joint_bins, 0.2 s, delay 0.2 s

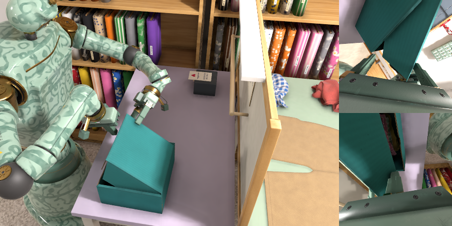R joints 90 57 -69 135 -126 99 136, 423 -161 192, 24 30 -92, -97 3 -24, 0. L joints 73 19 -65 85 138 -73 89, 475 -91 176, -32 -87 -38, 52 -50 70, 105. Torso joints 249. Base. Camera 742 -868 944, -12 74 -66, 99 17 0

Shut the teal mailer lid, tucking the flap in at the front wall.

126 129 127 129 126 126 129 0 127 129 127 132 122 132 127 242 128 128 128 128
